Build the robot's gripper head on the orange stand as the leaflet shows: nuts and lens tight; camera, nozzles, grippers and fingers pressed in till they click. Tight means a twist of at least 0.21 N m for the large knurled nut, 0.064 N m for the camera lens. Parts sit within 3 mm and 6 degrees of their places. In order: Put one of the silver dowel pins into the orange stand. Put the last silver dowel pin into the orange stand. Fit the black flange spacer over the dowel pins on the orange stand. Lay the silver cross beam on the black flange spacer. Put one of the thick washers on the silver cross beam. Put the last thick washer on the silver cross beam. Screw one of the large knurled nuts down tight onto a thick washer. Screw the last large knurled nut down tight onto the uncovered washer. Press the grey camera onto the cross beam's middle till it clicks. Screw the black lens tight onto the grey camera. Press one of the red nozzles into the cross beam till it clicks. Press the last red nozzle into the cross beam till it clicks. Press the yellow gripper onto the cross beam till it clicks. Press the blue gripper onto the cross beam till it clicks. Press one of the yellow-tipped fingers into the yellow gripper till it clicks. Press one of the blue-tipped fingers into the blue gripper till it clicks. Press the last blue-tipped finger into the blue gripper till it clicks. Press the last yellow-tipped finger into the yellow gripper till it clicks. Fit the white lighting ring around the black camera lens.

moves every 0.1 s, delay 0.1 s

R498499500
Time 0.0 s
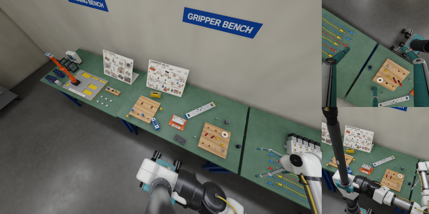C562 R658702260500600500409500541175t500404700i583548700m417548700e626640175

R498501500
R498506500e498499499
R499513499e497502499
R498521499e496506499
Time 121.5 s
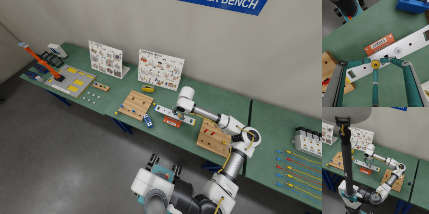C562 R533712347500600500477500597033t500478700i520511699m480511700e603648289

R499499500500431500500
R499499500500432500500e501502499
R498499500500432500500
R498499499501431500500
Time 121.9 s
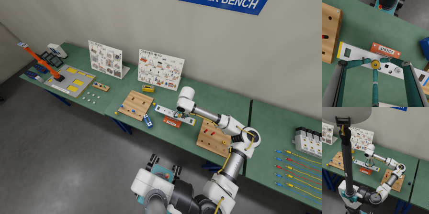C562 R533711347500600500411500546033t500478700i520511699m480511700e603649288

R499499499501431500500
R499499499501431499500
R499499500500431499500e500501500
R498499500500431499500
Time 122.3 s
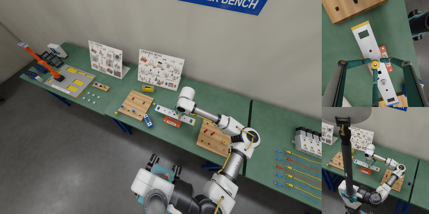C562 R533712347499600500403499474033t500478700i520511699m480511700e603651288

R499499500500431500500
R499499499500431500500
R499499499500431500500e501502499
R498499499500444500500t500505500i496498500m505497500
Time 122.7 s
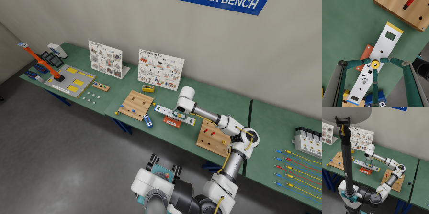C562 R533712347499600500456500410033t500478700i520511699m480511700e603651289

R498499500500467500500
Rt500505500m505497500
R499499499t500500499i496498501m501500500
Rt500509497i490494497m512493496
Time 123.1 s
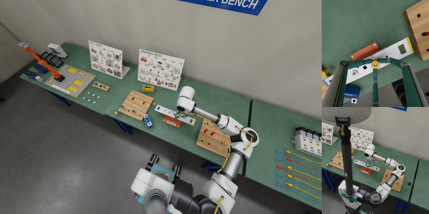C562 R533712347499600499516500401026t500481700i517510699m483509700e603652289

R499499499t500518493i479487491m523487490
Rt500523492i475485488m528485487
Rt500518494i481488491m523488490
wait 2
R499498499501524500500m522488491
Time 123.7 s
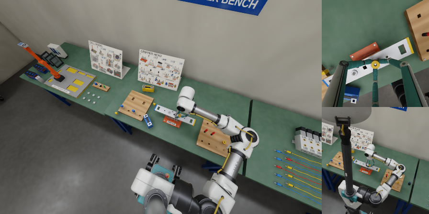C562 R533712347499600499516500401022t500482699i515509699m485508699e603652289

R499498499500549500500
R499498499500567500500
R499499499500572500500e500496500
R499499499500573499500t500519494i476487490m524484489
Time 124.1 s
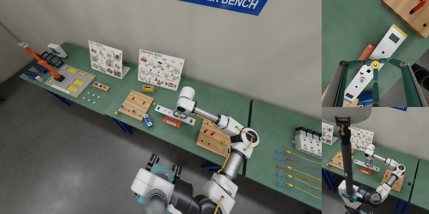C562 R533712347499600500459500409022t500482699i516508699m486509699e603652288

R499498499500573500500t500522492i473486488m526482487
R499498499500572500500t500524491i470484486m530481485
R499498499500572500500e500497500
R499498499500572500500
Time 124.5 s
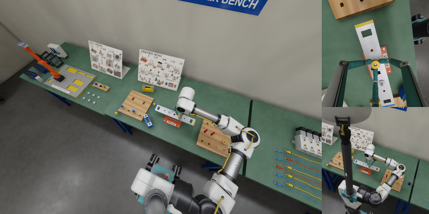C562 R533712347500600501403500475022t500483698i515509699m485509699e603651288

R498498499500572500500t500523492
R499498499500569500500e500497500
R498498499500564500500
R498498499500555500500
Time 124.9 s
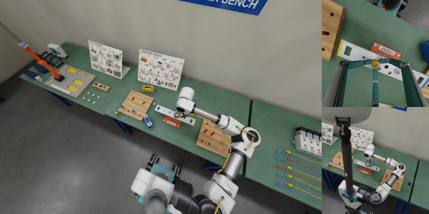C562 R533712347500600501419500558022t500483698i515509699m486509699e603649288

R498498499500547500500m529480485
R499498499500542500500e501497499
R498498499500540500500
R498498499500539500500
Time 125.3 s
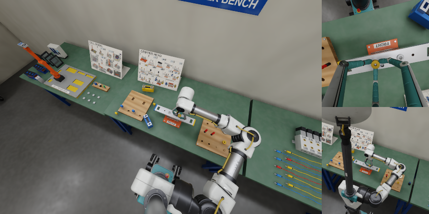C562 R533712347501600500465500594022t500483698i516508699m486509699e603649288

R498498499500539500500t500516495i478489491m520484491
R498498499500539500500t500517495i476489490m521483490
R498498499500538500500t500519493i473488488m524481488
R498498499500531500500t500522492i470486486m526479486e501497499
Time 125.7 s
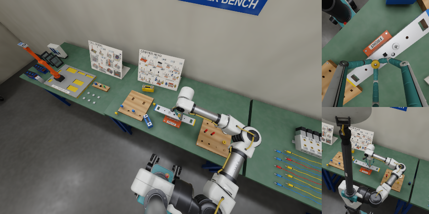C562 R533712347501600500513500599022t500483699i516508699m486510699e603648288

R498498499500522500500t500523492i468486486m527477486
R498499499500495500500i467487485
Rm526476486
hold
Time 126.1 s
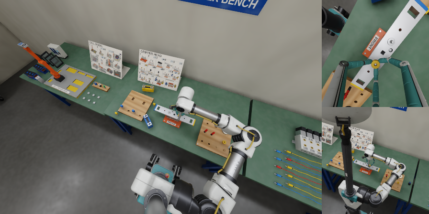C562 R533712347501600500528500596022t500483698i516508699m486509699e603647288

hold
hold
R499499499500510500500t500524491i467485484m529477484
R499499499500519500500t500525491i466484484m530476484
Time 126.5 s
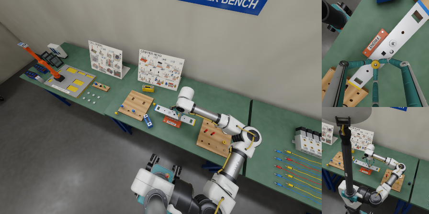C562 R533712347501600500524500597022t500483698i515509699m486509699e603647289

R499499499500526500500i465484483m530475483
R498499499500526500500i464486483
R498499499500519500500
Ri463487483m528473484
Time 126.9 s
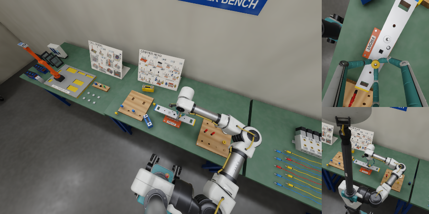C562 R533712347500600500550500586022t500483698i517507699m487510699e603647289

R498498500
Ri462488483m527472484
hold
Ri462489483m526471484
R498499500500503500500
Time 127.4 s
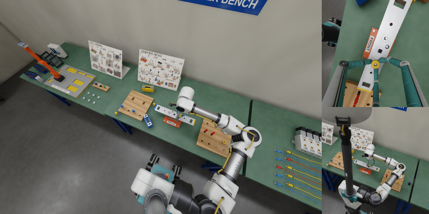C562 R533712347500600500554500584022t500483698i517507699m487510699e603647289

R498499499500506500500
R498499499500508500500i461490483m526470484
R498498499500508500500
hold
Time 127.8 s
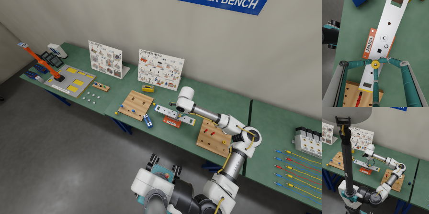C562 R533712347500600500559500581022t500483698i516507699m487510699e603647289

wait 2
Rt500519494i470492488m523481489
Rt500506498i489498497m507492497
Rt500499500i501500500m499500500
R498499500i501501500
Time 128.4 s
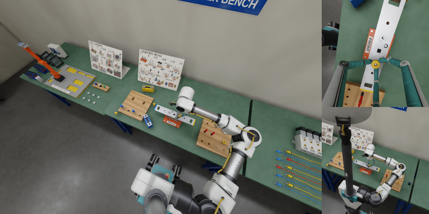C562 R533712347500600499561500579022t500483698i517507699m487511699e603647289

Rt500498500i501501500m498500500
R499499500500501499500t500498500i501501500m498499500
Rt500495500i503503500m494501500
Ri503503500m494501500
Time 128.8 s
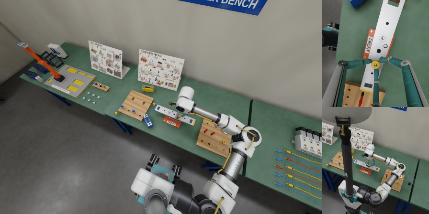C562 R533712347500600499562500579028t500480699i519508699m484512699e603647289

Rt500497501i502503500
hold
Rt500499500
Rt500499500
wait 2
R499488499
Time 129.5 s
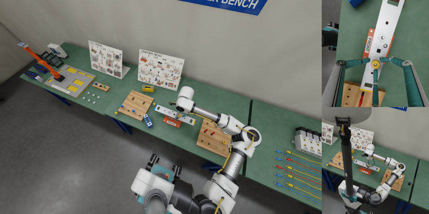C562 R533712347501600499562500578038t500475699i522512699m478513699e602647289

R502478497500497500500
R516474490500484500500
R532479481500469500500
R546486474500458500500
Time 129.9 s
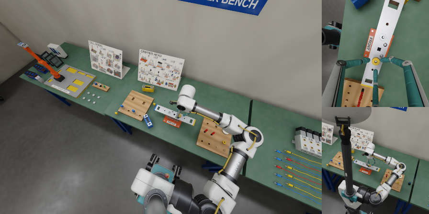C562 R534707347501600500560500580038t500474699i522512699m478513699e604645287

R552491470500452500500
R554496468500449500500
R555499468499448500500e536507452
R555502468499448499500e533507450
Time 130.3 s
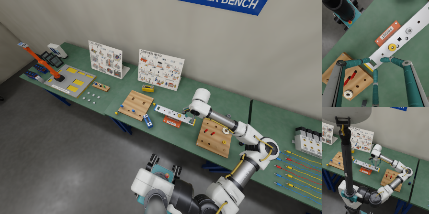C562 R553703336500600501505499600038t500474699i522512699m478513699e618646273

R555503469499448499500e531509447
R555505469500448499500e527510446
R555506469500448499500e524509444
R554508468500447499500
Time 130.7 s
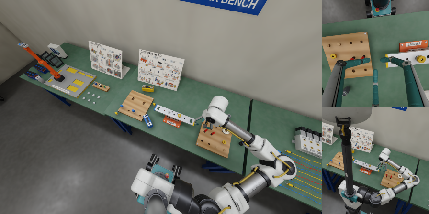C562 R570704327500600501451499587038t500474699i522512699m478513699e629649255

R553510468499447499500
R553512469499448499500
R552514470499449499500
R549516472500451499500
